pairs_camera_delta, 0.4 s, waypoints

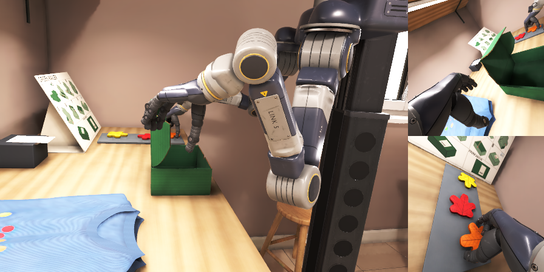R -163 -9 1320, -7 97 23, -95 -14 29, 49, tips 15 4 125, 15 93 127, 6 43 74, -10 40 66, -22 39 60. L -63 -3 593, -32 86 39, 76 48 -44, 78, tips 15 0 125, 21 -93 126, 4 -93 126, -12 -94 121, -27 -93 108. Base. Camera 331, 7 -97 -23

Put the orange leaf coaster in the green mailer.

R: position x=+0 y=+0 z=+0 grip=-38 thumb thumb_x=+1 thumb_y=+27 thumb_z=-3 index index_x=+1 index_y=-22 index_z=-2 middle middle_x=+0 middle_y=+0 middle_z=-5 ring ring_x=+0 ring_y=+0 ring_z=-5 little little_x=+1 little_y=+1 little_z=-4 | L: position x=+0 y=+0 z=+0 grip=-1 thumb thumb_x=+0 thumb_y=+0 thumb_z=+0 index index_x=+0 index_y=+1 index_z=+0 middle middle_x=+0 middle_y=+0 middle_z=+0 ring ring_x=+0 ring_y=+1 ring_z=+0 little little_x=+0 little_y=-2 little_z=+0 | base forward=+0 left=+0 turn_left=+0.0
